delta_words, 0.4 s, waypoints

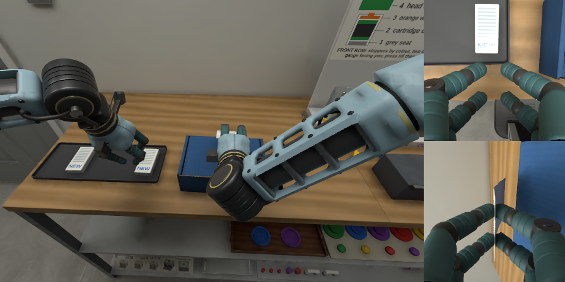R 50 344 366, 6 38 92, -2 93 -38, 0, tips 19 -5 131, 19 6 131, -19 6 130, -19 -6 130. L -196 359 325, 2 95 31, 100 0 -7, 13, tips 19 14 131, 19 -16 131, -19 -16 131, -19 15 131. Base. Camera 1349, 0 70 72, 100 0 0

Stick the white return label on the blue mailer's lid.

R down 34 near 16 tipnear 4 tipleft 1t500508496i500487493m500490495r500510495 L right 52 up 9 away 40 tipnear 7 cw 2 tipright 11 close 6t500500500i500501501m500501501r500498501 B500500500
